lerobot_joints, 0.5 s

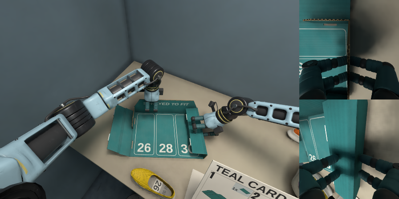R joints 85 48 -121 93 -63 42 -72, 446 -157 39, -6 47 -88, 11 -87 -47, 37, tips 19 -27 111, 19 26 111, -19 26 111, -19 -27 111. L joints 52 9 -56 65 -135 94 50, 534 63 65, 0 0 -100, 99 12 0, 0, tips 19 6 106, 19 -7 107, -19 -7 107, -19 6 106. Torso joints 811. Base. Head 9 52. Camera 125 9 644, 61 9 -79, 15 -99 0
{"right_j1.pos": 85.0, "right_j2.pos": 48.1, "right_j3.pos": -120.9, "right_j4.pos": 92.7, "right_j5.pos": -62.8, "right_j6.pos": 41.6, "right_j7.pos": -72.4, "right_grip.pos": 33, "right_thumb_x.pos": 18.6, "right_thumb_y.pos": -27.0, "right_thumb_z.pos": 111.3, "right_index_x.pos": 18.6, "right_index_y.pos": 26.4, "right_index_z.pos": 110.7, "right_middle_x.pos": -18.6, "right_middle_y.pos": 26.3, "right_middle_z.pos": 110.6, "right_ring_x.pos": -18.6, "right_ring_y.pos": -26.7, "right_ring_z.pos": 111.0, "left_j1.pos": 52.1, "left_j2.pos": 9.2, "left_j3.pos": -56.2, "left_j4.pos": 65.3, "left_j5.pos": -134.6, "left_j6.pos": 93.9, "left_j7.pos": 49.5, "left_grip.pos": 0, "left_thumb_x.pos": 18.5, "left_thumb_y.pos": 5.6, "left_thumb_z.pos": 106.0, "left_index_x.pos": 18.6, "left_index_y.pos": -6.9, "left_index_z.pos": 106.7, "left_middle_x.pos": -18.6, "left_middle_y.pos": -6.7, "left_middle_z.pos": 106.5, "left_ring_x.pos": -18.6, "left_ring_y.pos": 5.9, "left_ring_z.pos": 105.9, "t1.pos": 810.6, "forward.pos": 0.0, "left.pos": 0.0, "turn_left.pos": 0.0, "pan.pos": 8.7, "tilt.pos": 52.1}

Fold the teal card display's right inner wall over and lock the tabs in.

{"right_j1.pos": 90.6, "right_j2.pos": 35.5, "right_j3.pos": -127.5, "right_j4.pos": 95.1, "right_j5.pos": -89.0, "right_j6.pos": 48.8, "right_j7.pos": -39.5, "right_grip.pos": 34, "right_thumb_x.pos": 18.6, "right_thumb_y.pos": -28.1, "right_thumb_z.pos": 112.0, "right_index_x.pos": 18.6, "right_index_y.pos": 26.6, "right_index_z.pos": 110.3, "right_middle_x.pos": -18.6, "right_middle_y.pos": 25.5, "right_middle_z.pos": 109.7, "right_ring_x.pos": -18.6, "right_ring_y.pos": -26.9, "right_ring_z.pos": 111.2, "left_j1.pos": 51.7, "left_j2.pos": 8.9, "left_j3.pos": -56.5, "left_j4.pos": 64.1, "left_j5.pos": -134.8, "left_j6.pos": 92.9, "left_j7.pos": 49.2, "left_grip.pos": 0, "left_thumb_x.pos": 18.5, "left_thumb_y.pos": -3.1, "left_thumb_z.pos": 100.5, "left_index_x.pos": 18.6, "left_index_y.pos": 5.1, "left_index_z.pos": 98.0, "left_middle_x.pos": -18.6, "left_middle_y.pos": 6.3, "left_middle_z.pos": 97.7, "left_ring_x.pos": -18.6, "left_ring_y.pos": -5.2, "left_ring_z.pos": 97.9, "t1.pos": 810.7, "forward.pos": 0.0, "left.pos": 0.0, "turn_left.pos": 0.0, "pan.pos": 8.7, "tilt.pos": 52.1}
